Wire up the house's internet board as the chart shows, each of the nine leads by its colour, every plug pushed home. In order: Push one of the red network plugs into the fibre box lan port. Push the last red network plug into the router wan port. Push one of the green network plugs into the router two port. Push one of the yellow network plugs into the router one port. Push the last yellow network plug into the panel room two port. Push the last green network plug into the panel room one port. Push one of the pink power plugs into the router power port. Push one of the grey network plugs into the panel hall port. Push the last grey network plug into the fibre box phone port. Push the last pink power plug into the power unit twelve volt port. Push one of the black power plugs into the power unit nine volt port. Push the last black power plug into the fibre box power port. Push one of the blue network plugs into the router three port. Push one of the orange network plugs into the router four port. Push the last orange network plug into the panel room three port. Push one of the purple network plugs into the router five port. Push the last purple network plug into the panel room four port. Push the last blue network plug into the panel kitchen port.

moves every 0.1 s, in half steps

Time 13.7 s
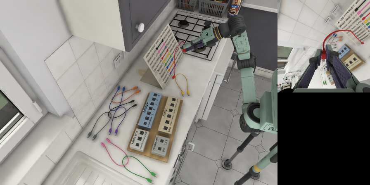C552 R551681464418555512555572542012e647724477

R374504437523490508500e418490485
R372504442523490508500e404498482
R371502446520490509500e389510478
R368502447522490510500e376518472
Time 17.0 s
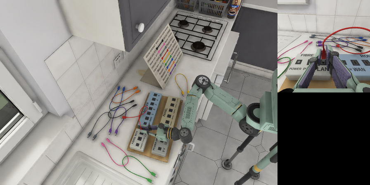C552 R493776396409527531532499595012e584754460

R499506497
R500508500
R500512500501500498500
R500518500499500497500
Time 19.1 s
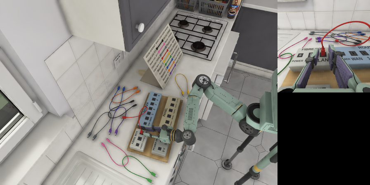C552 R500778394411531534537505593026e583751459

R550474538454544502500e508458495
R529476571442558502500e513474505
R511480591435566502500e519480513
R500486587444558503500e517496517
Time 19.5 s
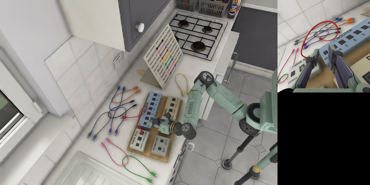C552 R505773410428547551569539561026e586745460

R496492564461542503500e513496511
R496500535480522501500e508498507
R500498513494508500500e504494501
hold
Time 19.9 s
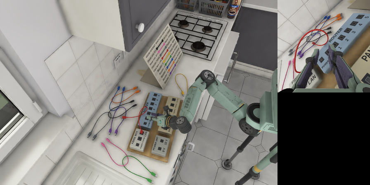C552 R505773416435554554576547545026e588744462

hold
hold
B500503500
B500508500
B500515500
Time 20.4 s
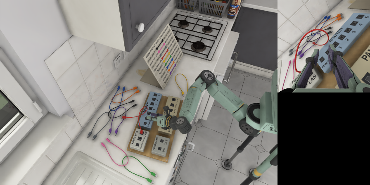C552 R504773415435554554576547545026e588744460

B500521500
B501526500
B501530499
B501534499
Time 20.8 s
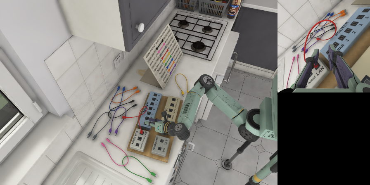C552 R501773405435554554576547545026e584744451

B501538499
B502541500
B502541500
B502543500
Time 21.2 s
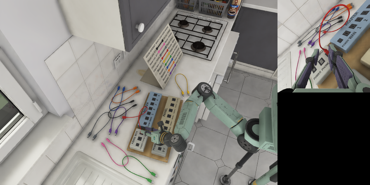C552 R495773390435554554576547545026e578744435

B501542499
R500500500 B501542499
B501540500
B502537500
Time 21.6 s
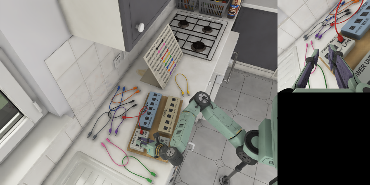C552 R488773373435554554576547545026e572744419

B502534500
B501530499
B501525500
B501520500
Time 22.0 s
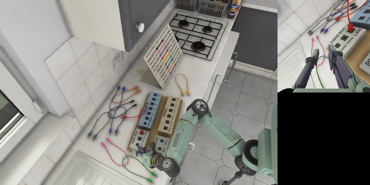C552 R483773361435554554576547545026e567744407

B500514500
B500508500
hold
hold
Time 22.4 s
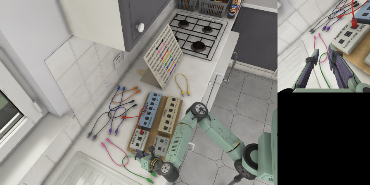C552 R482773357435554554576547545026e566744403

hold
hold
hold
hold
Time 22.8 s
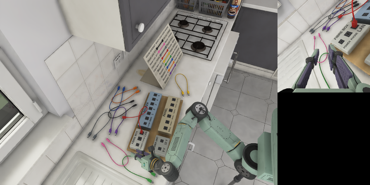C552 R482773358435554554576547545026e566744403

R495500524487514501500
R489500553471530502500e512502513
R478502588454548504500e517502517
R474500612442562506500e519518524
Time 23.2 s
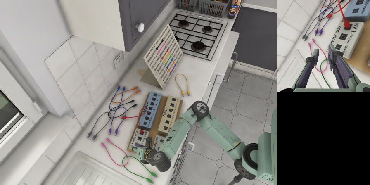C552 R479773371448566555582556511026e568745405

R470504628435568508500
R469506631433568507500
R471506632435568508500
R473506633436568511500
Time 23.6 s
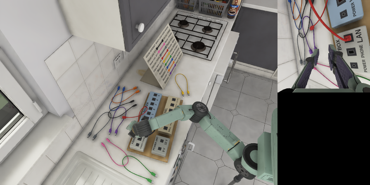C552 R473774399469587538567549445026e569753409

R474510633435568514500
R476514628436568517500
R480524623437570520500
R482532606444566520500
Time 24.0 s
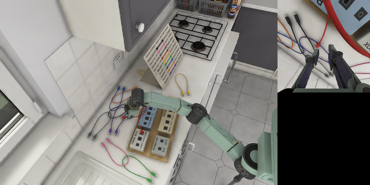C552 R469778425470595509524517404026e568758409

R486532572458552516500
R489526536472536511500
R493514514487520506500
hold
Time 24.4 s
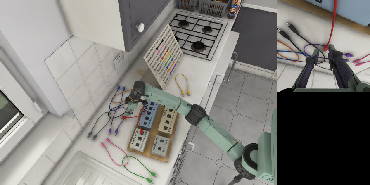C552 R467783433465594499500499400026e568761410

hold
hold
R500498496506480502500
R499496491511458504500
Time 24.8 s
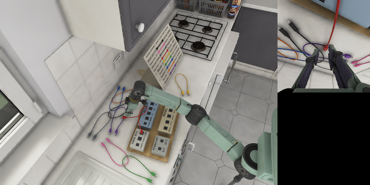C552 R467783432464593498510502401026e569761410

R500494487517434506500
R501494485522416510500
R502494482526404512500
R504494482527404514500
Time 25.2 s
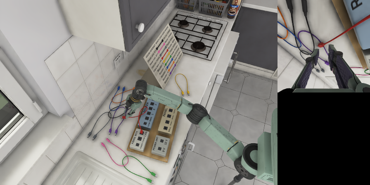C552 R467781429461591490565520426026e570762412

R505494481527400514500
R505496481527402514500
R504496478528400517500
R506496479528402517500
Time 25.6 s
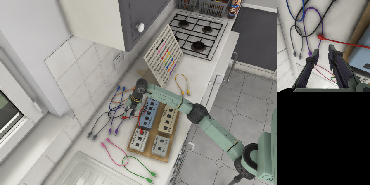C552 R468780425461590480592538492026e571762412

R508496479528404517500e490502492
R507496481524412515500
R506500485519428513500
R503498491514450509500
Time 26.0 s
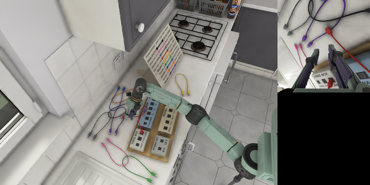C552 R469780421465590473575544549026e569761410

R502498494507474505500
hold
hold
hold
B502497500
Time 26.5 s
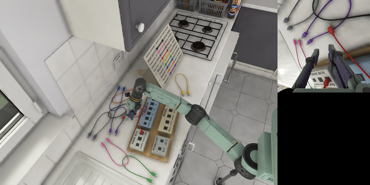C552 R470780421466590472571544555026e568761410

B508491500
R499502502 B516482500
B523473501
B529467501
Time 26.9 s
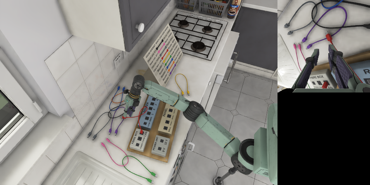C552 R466780429466590472571544555026e565761418

B531465501
B530466500
B527469501
B522475501
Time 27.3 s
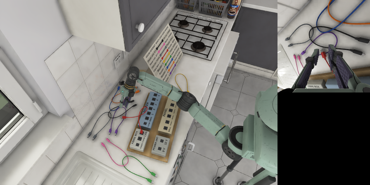C552 R459780446466590472571544555026e558761435

B516482500
hold
hold
hold
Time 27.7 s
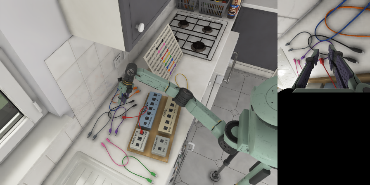C552 R456780452466590472571544555026e555761441

hold
hold
hold
hold
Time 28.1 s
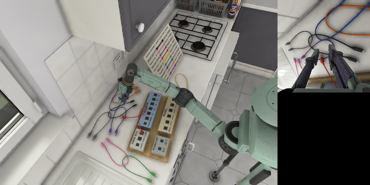C552 R457780451466590472571544555026e555761441

hold
hold
R501500496505480504500
R503498491512458509500
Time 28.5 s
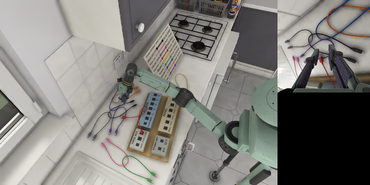C552 R457780451467590471564544563026e555761441

R506498483519432513500
R509498480524414517500
R510498478525404520500
R511498476526400522500
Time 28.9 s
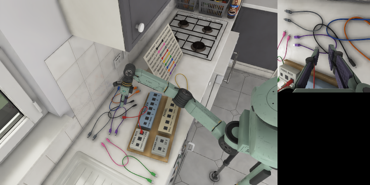C552 R459779447474591468509535593026e553758439

R511498476526398522500
R511498476525398520500
R509498476525400520500
R509498476525398520500
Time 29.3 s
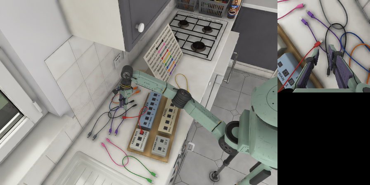C552 R461779442483594470438513577026e551756436

R508496477523396519500
R506496477524396517500
R505496476524396517500e497472490
R506496479522396515500e501468492
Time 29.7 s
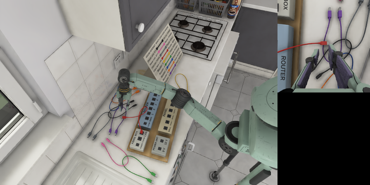C552 R462778437491597478401494513026e549753434

R506496483521398512500e500470489
R503498480519396511500e495480490
R502500482518396509500
R502500482519394507500e499482491
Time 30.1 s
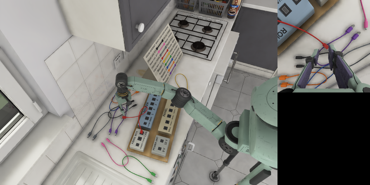C552 R463778433497599488420491441026e549748432

R502504484518398504500e497482490
R500506487515404501500
R501510492511428498500
R500512496510448497500
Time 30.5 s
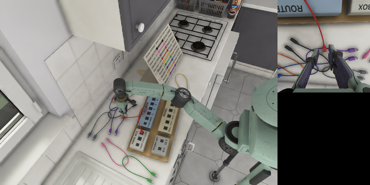C552 R463779430502600498470499405026e548746430

R501506498505474498500
R500502500501492498500
R500500500
hold
hold
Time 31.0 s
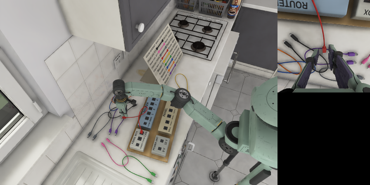C552 R463780430503600499477500403026e547746429

hold
R500514500
R501530498501500503500
R501546498
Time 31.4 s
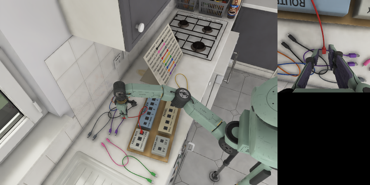C552 R463784430502600500477500403026e548748431

R501550498500502504500
R498542499
R500530500
R500516500
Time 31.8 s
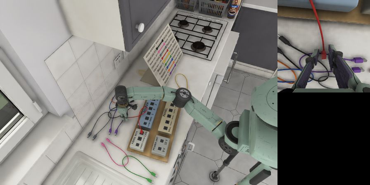C552 R463792430500600500476500403026e550752435

hold
hold
R500500500500500500474
hold
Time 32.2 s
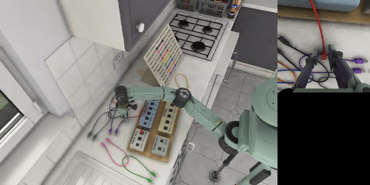C552 R463793430500600500476500403025e550753435

hold
hold
hold
hold
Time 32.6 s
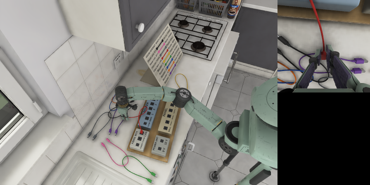C552 R463793430500600500476500403014e550753435

hold
hold
hold
hold
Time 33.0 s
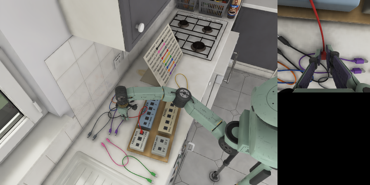C552 R463793430500600500476500403013e550753435

R502480505498516510500
R504460512499536521500
R506450530498562533500
R507452545497580542500
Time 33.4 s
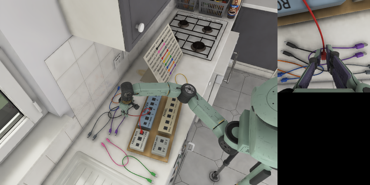C552 R464785434483598503446493416013e558751441

R507458556495590547500
R508464560495592549500
R507470562493590549500
R507474562493586549500e563506532
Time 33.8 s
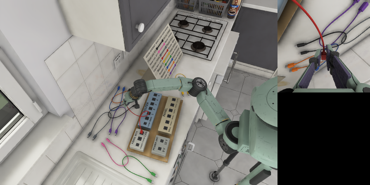C552 R465777447456588520413465466013e575749451

R507480550494568540500e543510522
R505488532496546528500
R503494516497526514500
hold
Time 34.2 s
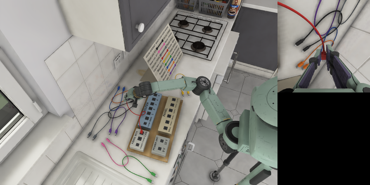C552 R466775453449580532414449493013e582751455

R499500502
hold
hold
B498503500
B495507500
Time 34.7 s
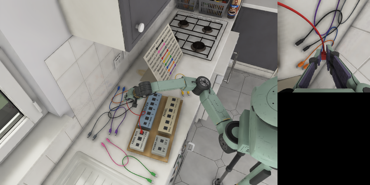C552 R466775453450580532414449493013e582750454

B492513500
B489518500
B486523500
B483528500
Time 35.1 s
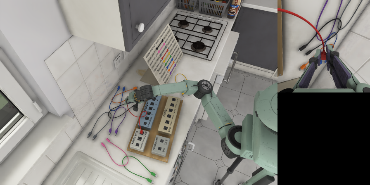C552 R468775445450580532414449493013e583750446

B481532501
B479536501
B477537500
B476540500
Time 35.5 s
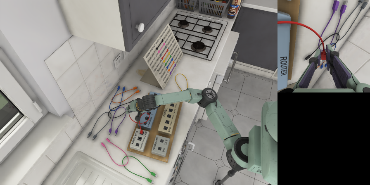C552 R472775428450580532414449493013e587750429

B474543500
B474544501
B473544501
B473544501
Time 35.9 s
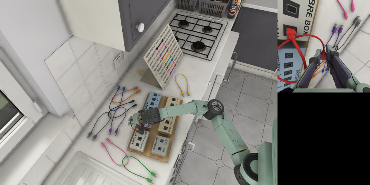C552 R476775406450580532414449493013e591750408

B474543500
B475541500
B477538500
B478536500
